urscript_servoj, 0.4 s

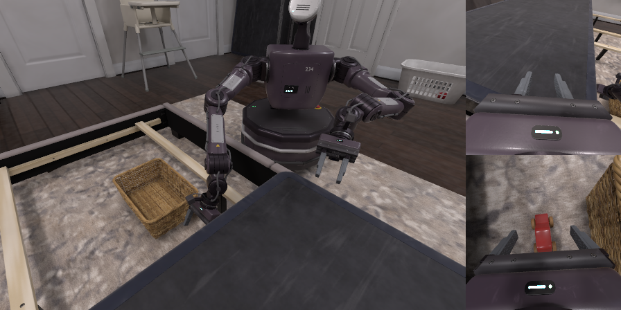R joints 76 33 -103 43 -50 -20 -33, 684 -433 95, 36 -38 -85, -73 -68 0, 110. L joints 76 26 -68 86 -36 -35 -89, 713 -27 409, 80 -41 -44, -45 -89 0, 45. Torso joints 19. Camera 1211 -286 829, -81 -2 -58, -2 100 1
servoj([1.3235, 0.5813, -1.8026, 0.7483, -0.8726, -0.3523, -0.5708]) # right
rq_move(0) # right
servoj([1.3277, 0.4564, -1.1952, 1.5003, -0.6337, -0.6033, -1.5551]) # left
rq_move(150) # left
set_torso([0.019])

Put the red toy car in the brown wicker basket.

servoj([1.2251, 0.4366, -1.7907, 0.4684, -0.8145, -0.2393, -0.6390]) # right
servoj([1.3271, 0.4567, -1.1958, 1.5005, -0.6326, -0.6033, -1.5555]) # left
